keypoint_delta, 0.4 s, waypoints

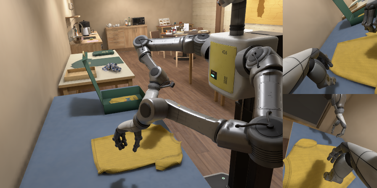R 18 522 998, -5 100 -8, -47 -9 -88, 39, tips 14 23 134, 25 79 135, 7 78 135, -11 79 131. L -81 509 745, -8 100 5, 85 9 -51, 34, tips 14 -26 134, 25 -76 136, 6 -76 135, -11 -76 132. Base. Camera 649, -2 36 93, 100 7 0

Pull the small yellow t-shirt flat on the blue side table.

R532520345487496518538504504t500501500i500500500m500501500 L399526490501497480525504508t500500500i500500500m500500500r500500500 B500500500
